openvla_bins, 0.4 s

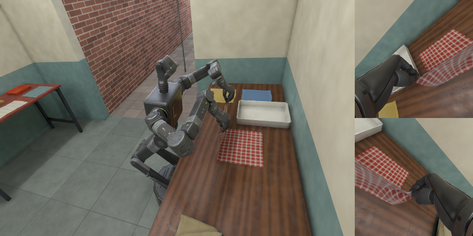R 255 57 1107, 2 81 58, 95 16 -26, 0, tips 16 56 118, 22 59 127, 3 49 122, -12 50 122, -28 51 109. L 343 -118 1317, 4 77 64, -95 -16 26, 0, tips 14 -45 124, 22 -51 126, 4 -50 127, -13 -47 122, -27 -49 110. Base. Camera 986, -13 -80 -58

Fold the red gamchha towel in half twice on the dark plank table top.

143 132 125 128 128 128 0 128 128 128 128 128 128 128 128 128 128 128 128 128 128 128 143 132 125 128 129 127 0 128 128 128 128 128 128 128 128 128 128 128 128 128 128 128 128 128 128
